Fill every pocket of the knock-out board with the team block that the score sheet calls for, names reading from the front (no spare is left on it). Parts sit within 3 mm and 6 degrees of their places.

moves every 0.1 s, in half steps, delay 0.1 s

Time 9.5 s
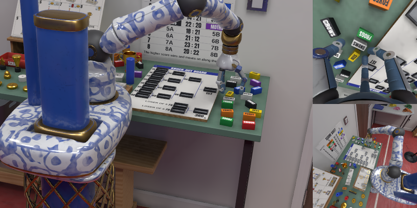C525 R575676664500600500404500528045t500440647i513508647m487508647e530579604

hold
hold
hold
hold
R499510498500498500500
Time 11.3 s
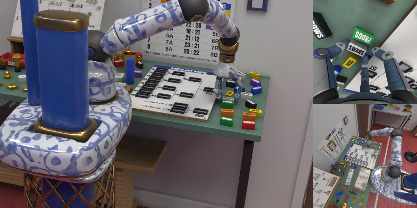C525 R573685664500600501404500527034t500449647i510506646m490507646e532583605

Rt500512499
Rt500513499
Rt500513498
Rt500513498
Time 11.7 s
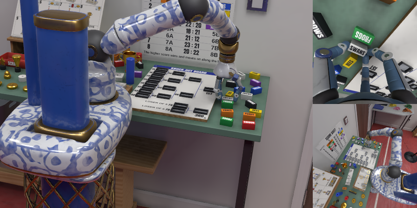C525 R573684664500600501404500527032t500453647i509508646m491508647e532583605

Rt500513498i498495498m502495498
hold
hold
R498490501500504500500
R493478505500514500500
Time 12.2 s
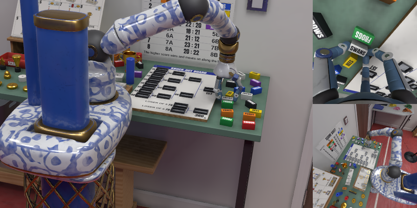C525 R573684664500600501404500527032t500453647i509509646m491509647e532583605

R482460514500532500500
R471448523500552500500
R462456529500570500500e478464516
R459474532501582502500e486478514
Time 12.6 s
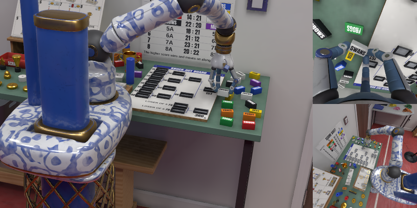C525 R568675669500600501420500560032t500454647i509509646m491509647e528575607

R459490532501586502500e487480521
R460496530501586502500e491486519
R460498528501586502500e490486517
R461500525501588502500e493490514
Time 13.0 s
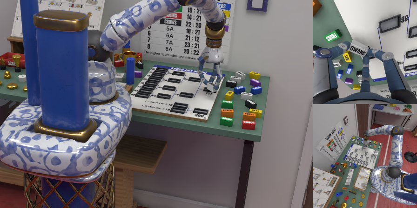C525 R560673674499600501465499594032t500454647i509509646m491509647e526572610

R462500524500588500500e489486515
R461500521500588500500e490488513
R459500517502586499500e486484512
R461500516502586499500e487486510
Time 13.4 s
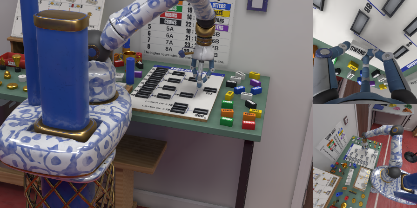C525 R550673680500600502537498593032t500454647i509509646m491509647e523568614

R458500513501588502500e484482513
R455500512501588502500e486482512
R454498510502586499500e485484511
R454498510501586497500e483484511
